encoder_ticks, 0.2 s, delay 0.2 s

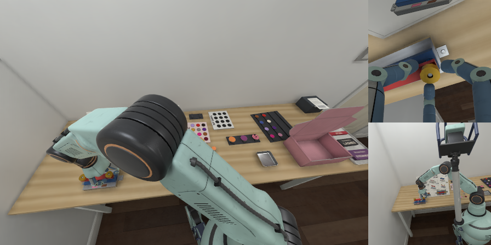R joints -52 37 83 -10 53 -147, 335 455 74, 0 1 -100, -91 -41 -1, 38, tips 0 -27 147, 23 13 146, -24 13 147. Torso joints 194. Base. Camera 50 185 659, 61 -21 -77, -33 -95 0
1456,2472,2992,1932,2654,378,38,0,-27,147,23,13,146,-24,13,147,194,0,0,2048

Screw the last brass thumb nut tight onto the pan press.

1456,2472,2991,1932,2654,132,38,0,-28,147,23,14,146,-24,13,146,194,0,0,2048
